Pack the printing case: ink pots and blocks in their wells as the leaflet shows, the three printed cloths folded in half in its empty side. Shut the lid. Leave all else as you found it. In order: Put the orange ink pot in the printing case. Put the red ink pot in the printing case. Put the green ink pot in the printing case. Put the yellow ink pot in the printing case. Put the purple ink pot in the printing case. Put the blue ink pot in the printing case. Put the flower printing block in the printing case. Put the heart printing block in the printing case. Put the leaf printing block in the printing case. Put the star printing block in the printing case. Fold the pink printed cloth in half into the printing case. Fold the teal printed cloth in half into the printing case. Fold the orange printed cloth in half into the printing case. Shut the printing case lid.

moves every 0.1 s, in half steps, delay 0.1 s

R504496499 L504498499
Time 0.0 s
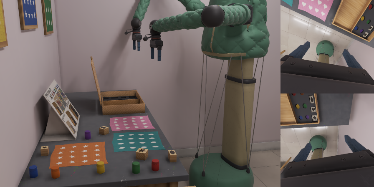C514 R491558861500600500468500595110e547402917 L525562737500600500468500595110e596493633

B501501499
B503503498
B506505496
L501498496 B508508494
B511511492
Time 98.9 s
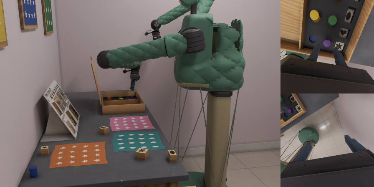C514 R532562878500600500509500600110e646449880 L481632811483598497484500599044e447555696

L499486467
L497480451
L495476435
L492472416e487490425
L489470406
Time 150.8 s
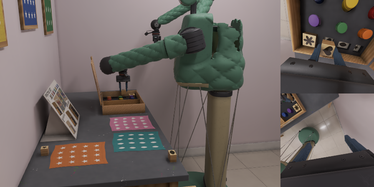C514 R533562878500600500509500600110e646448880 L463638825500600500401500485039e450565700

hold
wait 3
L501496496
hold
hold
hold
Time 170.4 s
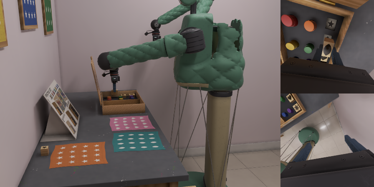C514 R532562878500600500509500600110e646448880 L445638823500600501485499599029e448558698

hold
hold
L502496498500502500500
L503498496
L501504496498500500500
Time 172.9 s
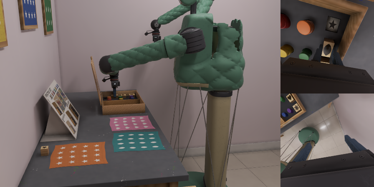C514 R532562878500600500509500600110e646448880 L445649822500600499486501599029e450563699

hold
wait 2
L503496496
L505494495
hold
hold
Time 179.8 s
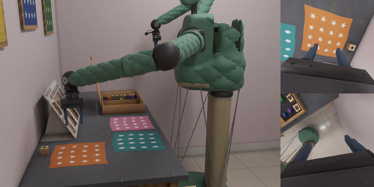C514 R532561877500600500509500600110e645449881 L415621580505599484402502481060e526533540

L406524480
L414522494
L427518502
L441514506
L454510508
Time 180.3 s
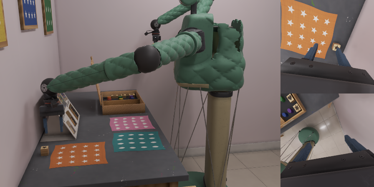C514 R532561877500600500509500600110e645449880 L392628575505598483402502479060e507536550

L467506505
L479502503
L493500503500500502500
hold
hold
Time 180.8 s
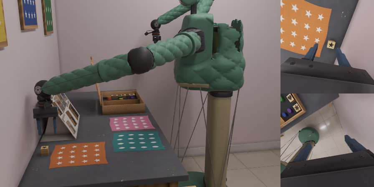C514 R532561878500600500509500600110e646449880 L385630576504598483402501479060e500538554

hold
hold
hold
L501496504
hold
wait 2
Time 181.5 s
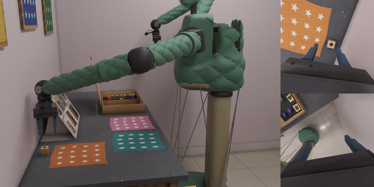C514 R532561878500600500509500600110e646449880 L385630577504598483402501479060e500538554

L502498500
L500504500
L498506500
L498506502
L498508502
L498508500
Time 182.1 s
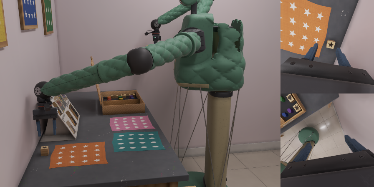C514 R532561877500600500509500600110e646449880 L385632577504598483402501479060e499539555

L498506500
L498506500
L498506500
L498506500
L498506502
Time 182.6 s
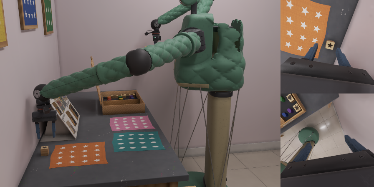C514 R532561877500600500509500600110e646449880 L383635576504598483402501479060e498540556

L498506502500502502500
L498506500
L500506500
L500508500e484500512
L498508500e484502512
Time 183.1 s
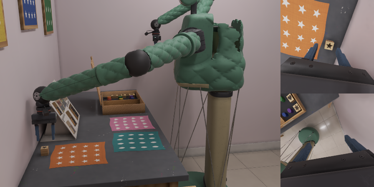C514 R532561877500600500509500600110e646449880 L382638576503598483402500480060e497541557

L498506500
L500508500
L500506500
L500506500
L500506500
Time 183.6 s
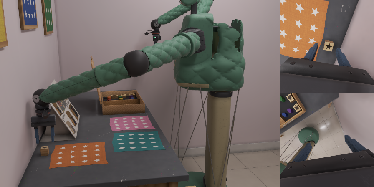C514 R532561878500600500509500600110e646449880 L382641576503598483402500480060e495542558

L500508502
L500508502
L502508500
L502508500
L502508500
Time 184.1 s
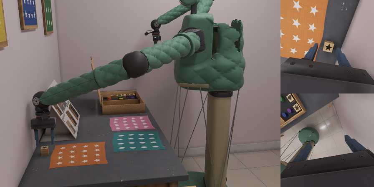C514 R532561878500600500509500600110e646449880 L381644576503598483402500480060e494543559

L500506500
L500506500
L502506502
L502508500
L502508500
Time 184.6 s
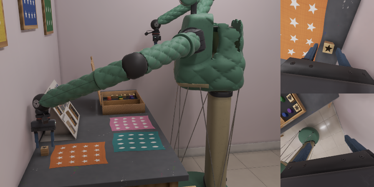C514 R532561878500600500509500600110e646449880 L381647576503598483402500480060e494545560

L504508501
L504508501
L502506500
L502504500
hold
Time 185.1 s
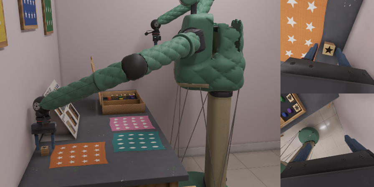C514 R532561878500600500509500600110e646449880 L381650576503598483402500480060e493546560

hold
hold
L502496500500500500465
hold
hold
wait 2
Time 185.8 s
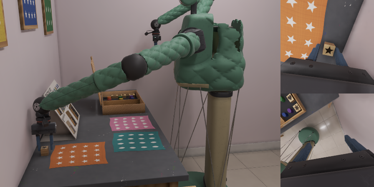C514 R532561878500600500509500600110e646449880 L381651576503598483402500480036e493546560

hold
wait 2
L508474503500500500490
L516446504
L528418504
L541404510500502500500
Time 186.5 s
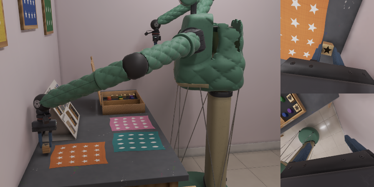C514 R532561877500600500509500600110e646449880 L382645576503598483402500480033e495544558

L558408519500506500500e548462464
L575424525500510500500e556466462
L588450533500514498500e562478463
L599470541500518498500e564488465
L595482552500518498500e552492473
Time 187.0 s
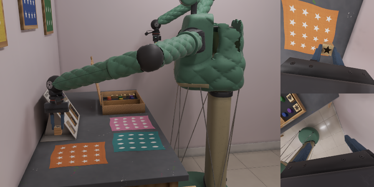C514 R533561878500600500509500600110e646449880 L400625582501598482401499488033e512535547

L590488564500518498500
L579492580500522498500
L566494590500524498500
L552494602500524498500
L541494605500524498500
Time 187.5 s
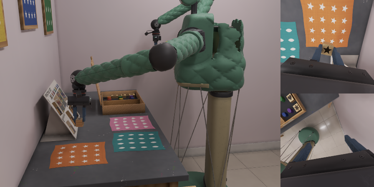C514 R533561877500600500509500600110e645449881 L422622600498598482400499507033e523533541

L535496610500524500500e457502520
L527498607502522500500e450498523
L526496611502522498500
L527496607500522498500
L527496609500522500500
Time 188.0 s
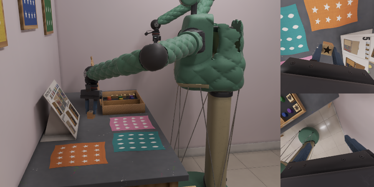C514 R532562878500600500509500600110e645449880 L431621630495598483404500529033e513534546

L527498609500522500500
L527498609502522500500e431506547
L527496609502522500500
L527496609500522500500
L525498605500520500500
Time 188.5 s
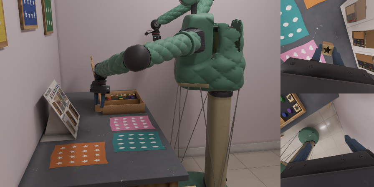C514 R532561878500600500509500600110e645449880 L438621660491598485413500549033e494537558

L525496607500522500500e423510572
L525496609502522500500e425506574
L524496611502522500500e426512580
L521498606500522500500e429514583
L519498608500522500500e431512589
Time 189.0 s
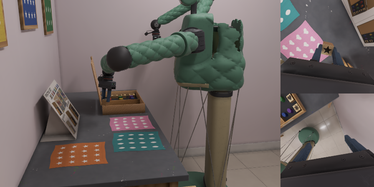C514 R532562878500600500509500600110e645449880 L444621690488598486424500566033e474540577

L515498607500522500500e434510593
L511498607502522500500e439512598
L507496608502522500500e443508601
L505496608500520500500
L502498609500520500500
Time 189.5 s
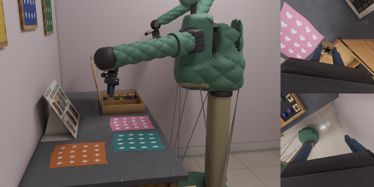C514 R532562878500600500509500600110e646449880 L447621721486598489440500580033e457542603

L499498607502518500500
L494498608502516500500
L490498608502514500500
L488498609502514500500
L486498607502514500500
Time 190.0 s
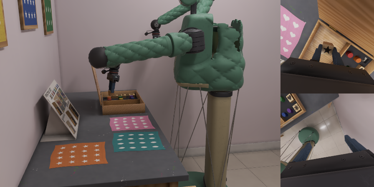C514 R532562878500600500509500600110e646449880 L445621752485598491454501589033e446545633

L483498607502516500500
L479498604500516502500
L477500606500516502500
L475500605502514500500
L475498605502514500500
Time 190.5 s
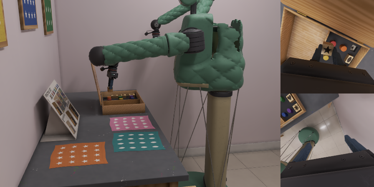C514 R532562878500600500509500600110e646449880 L440622782484598493467501595033e442546662

L477498604502514502500
L475500603502516502500
L473514599502516502500
L473532587502514502500
L478552557
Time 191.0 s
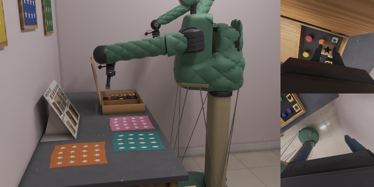C514 R533562878500600500509500600110e646448880 L433624812483599496481501598033e444547689

L482560524
L490552503502502500500
L493536493
L499518494
L501504496
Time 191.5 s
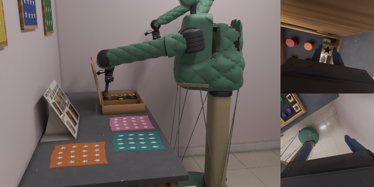C514 R532562878500600500509500600110e646448879 L428638820483599497485500599033e447554698

hold
hold
hold
hold
hold
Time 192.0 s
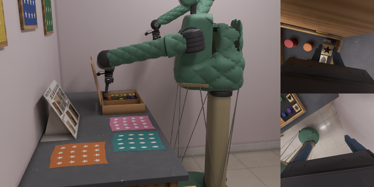C514 R533562878500600500509500600110e646448880 L428639820483598497485500599033e447555698

L501496494
hold
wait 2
L502498498
L502502498
L500506498
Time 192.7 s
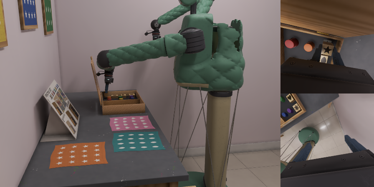C514 R532562878500600500509500600110e646448880 L428639820483598497485500599033e447555698

L500508498500498500500
L502506498
L502506498
L502506498
L502506498
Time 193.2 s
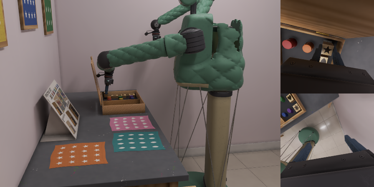C514 R532562878500600500509500600110e646448880 L428642820483599497484500599033e448557698

L502506498
L502506498
L502506498
L502508498
L502508498
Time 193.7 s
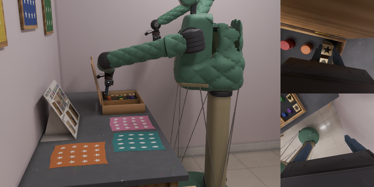C514 R532562878500600500509500600110e646448880 L428644820483599497484500599033e448558699

L502506498
L502506498
L502506498
L502504498
L503502496
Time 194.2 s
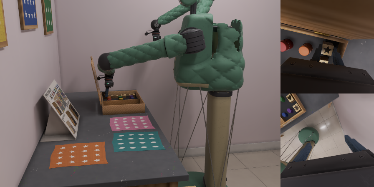C514 R532562878500600500509500600110e646448880 L428647820483598497484500599033e449559699

L503500496
L502498498
hold
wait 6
L504496499500500500510
L504496499500500500505
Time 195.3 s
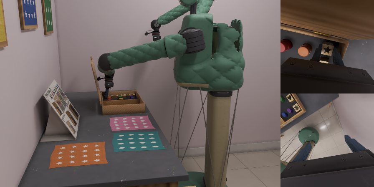C514 R532562878500600500509500600110e646448880 L428648820483598497484500599033e449560699

hold
hold
L500490498
L500478498
L500462498
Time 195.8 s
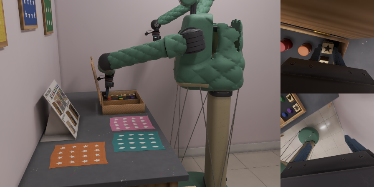C514 R533562878500600500509500600110e646448880 L428648820483598497484500599038e449560699

L503446496
L509440495
L517440496
L521438497
L525440498
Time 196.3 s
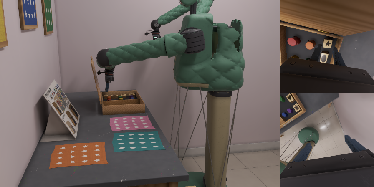C514 R532562878500600500509500600110e646448880 L430634820483598497484500599038e447552697

L519454497
L510478497
hold
L502496498
hold
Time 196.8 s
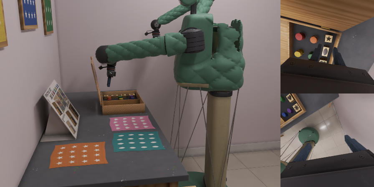C514 R533562878500600500509500600110e646448880 L433626819483598497484500599038e445547696

L505496491
L507494477
L512492459500500498503
L517490442
L521490426501500496503
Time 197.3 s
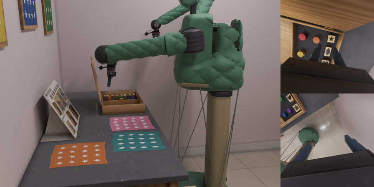C514 R532562878500600500509500600110e646448880 L435625815483599497484500599039e444547692

L527488411
L530486401501500496503
L531488399501500494500
L529490399501500494500e501510411
L529490399501500494500e503506408
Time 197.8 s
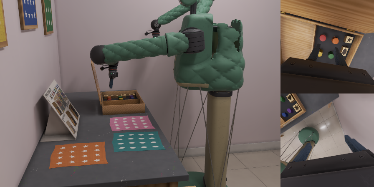C514 R533562878500600500509500600110e646449880 L441622791487599498485500599045e442545668

L527492399501500494504e507502410
L527494399
L525494399499500496500
L523496394499500494500
L523498394
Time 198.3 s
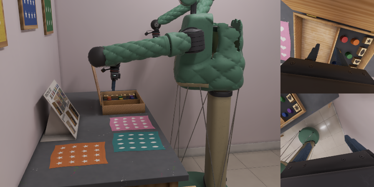C514 R532562878500600500509500600110e646448880 L448621764490600499485500599049e444545640

L521500398501500496500
L519502396501500494500
L517502397
L515504397499500496500
L515506395499498494500e546494408
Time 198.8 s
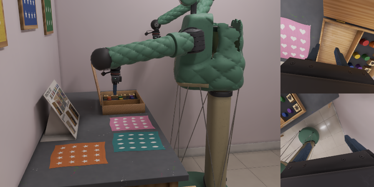C514 R533562878500600500509500600110e646449880 L454621735494600500485499599049e453544611

L515508395e552494405
L513510397501500496500e556492407
L513516397501500496500
L513522397501500496500
L512526407
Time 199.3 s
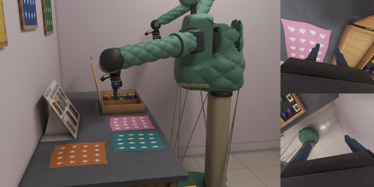C514 R533562878500600500509500600110e646449880 L457625707498600500484500599049e469542584

L508532418
L506532434498500498500
L505530448
L503526462e524502477
L502518470e516498484
